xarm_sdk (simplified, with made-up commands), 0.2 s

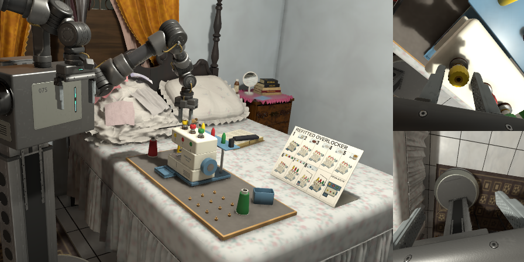R 371 -110 1222, 0 0 -100, 0 -100 0, 110. L 257 663 977, 1 -1 -100, 98 20 1, 41. Base. Camera 1323 -886 1529, -51 80 -30, 83 56 7
right.set_servo_cartesian([371.3, -109.7, 1222.4, -180.0, 0.1, 0.0])
right.set_gripper_position(850)
left.set_servo_cartesian([256.5, 662.7, 977.0, 179.7, 0.5, 101.3])
left.set_gripper_position(320)
base.move(0.0, 0.0, 0.0)

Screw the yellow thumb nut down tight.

right.set_servo_cartesian([371.3, -109.9, 1222.5, -180.0, 0.0, 0.0])
left.set_servo_cartesian([256.9, 662.7, 977.4, 179.9, 0.3, 132.6])
base.move(0.1, 0.0, 0.0)
